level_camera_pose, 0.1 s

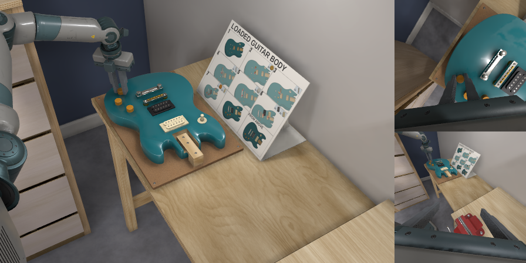R 45 732 372, 11 67 74, 99 3 -17, 128. L -284 1027 1275, 4 99 10, 96 -1 -29, 23. Base. Camera 1101, -1 70 72, 100 1 0
R511683343511567574599503483128 L429757569504599510596499471023 B500500500

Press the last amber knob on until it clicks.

R511683343511567573599503483128 L429759569503600509596500471013
